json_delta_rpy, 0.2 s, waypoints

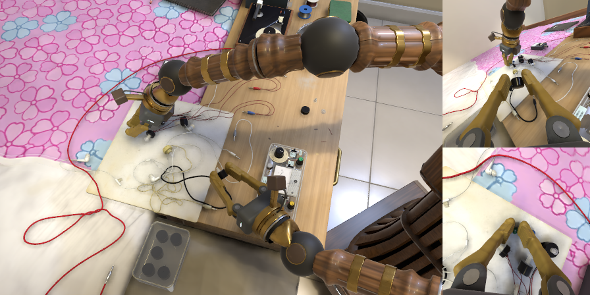R 647 -576 27, 51 -28 -81, -48 -88 0, 8. L 539 -322 104, 17 -98 -12, -98 -16 -11, 21. Camera 703 -27 731, -26 -47 -84, -88 48 0

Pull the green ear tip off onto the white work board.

{"right": {"position": {"x": 0.1, "y": -0.4, "z": -8.3}, "rotation": {"roll": 0.0, "pitch": -0.1, "yaw": 0.0}, "grip": 0.07}, "left": {"position": {"x": -0.2, "y": 0.0, "z": 0.2}, "rotation": {"roll": -0.1, "pitch": 0.0, "yaw": 0.0}, "grip": 0.09}}
